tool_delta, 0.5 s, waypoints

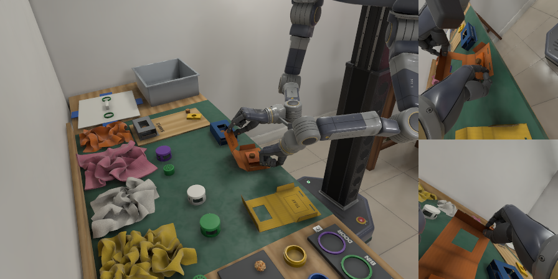R 49 588 910, -76 63 -14, -62 -77 -11, 0, tips 15 44 124, 15 64 126, 7 45 63, -10 43 56, -22 41 51. L 175 685 790, -14 98 -17, 50 -7 -86, 0, tips 33 -78 95, 29 -110 121, 5 -40 64, -10 -37 59, -22 -38 54. Base. Camera 1523, -4 56 83, 100 6 0

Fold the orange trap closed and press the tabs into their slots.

R494512481562499501510t500485501i500501500m500498509r500497508l500498505 L498495487495500501500t500500500i501507503m500499500r500500500l500500500
